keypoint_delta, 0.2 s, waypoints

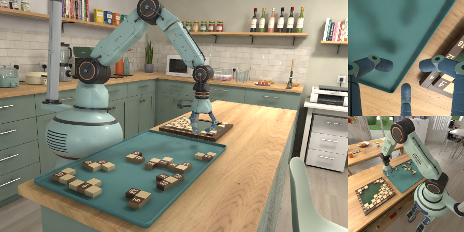R 128 335 1101, 1 100 0, 49 -1 87, 46, tips 0 -31 133, 27 15 133, -27 15 133. Base. Camera 1245, 1 24 97, 100 -5 0

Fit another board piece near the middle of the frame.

R504503436491500499511500497t500500500i500500500m500500500 B500500500
